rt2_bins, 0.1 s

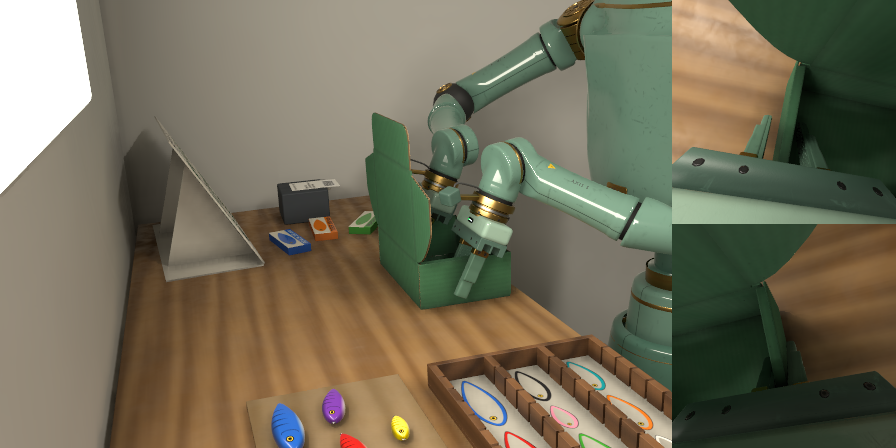R 509 -121 23, 44 -2 -90, -4 -100 0, 10. L 515 109 32, 43 -2 -90, -5 -100 0, 35. Base. Camera 945 1111 466, -22 -93 -28, -97 25 -7

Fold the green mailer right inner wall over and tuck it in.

0 128 128 128 128 128 128 235 124 128 145 127 126 121 174 128 128 128
